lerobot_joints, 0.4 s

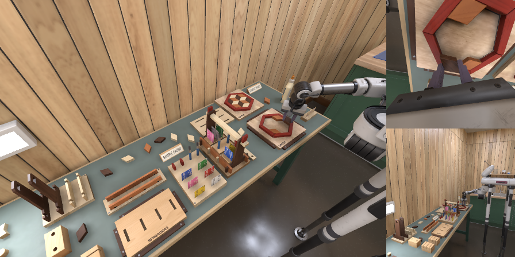R joints 88 96 -95 136 -99 86 -71, 574 -155 70, 8 -16 -98, 87 49 -1, 33. Torso joints 671. Base. Camera 243 703 809, 58 -38 -72, -58 -82 -4
{"j1.pos": 88.2, "j2.pos": 95.7, "j3.pos": -94.6, "j4.pos": 135.5, "j5.pos": -98.8, "j6.pos": 86.2, "j7.pos": -71.3, "grip.pos": 30, "t1.pos": 671.2, "forward.pos": 0.0, "left.pos": 0.0, "turn_left.pos": 0.0}

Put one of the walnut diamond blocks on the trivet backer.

{"j1.pos": 88.1, "j2.pos": 95.0, "j3.pos": -96.3, "j4.pos": 135.6, "j5.pos": -100.5, "j6.pos": 85.5, "j7.pos": -70.9, "grip.pos": 21, "t1.pos": 671.2, "forward.pos": 0.0, "left.pos": 0.0, "turn_left.pos": 0.0}
